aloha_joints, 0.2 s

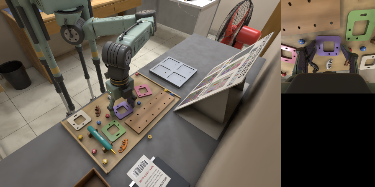R joints -47 100 81 110 -102 -95 -62, 678 -75 28, 0 0 -100, -6 -100 0, 80. Torso joints 570. Base. Camera 996 -302 520, -48 50 -72, 70 72 3
[-0.814, 1.737, 1.410, 1.923, -1.780, -1.665, -1.074, 0.67, 0.570, 0.000, 0.000, 0.000]

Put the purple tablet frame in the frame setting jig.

[-0.820, 1.733, 1.407, 1.927, -1.779, -1.660, -1.073, 0.55, 0.570, 0.000, 0.000, 0.000]
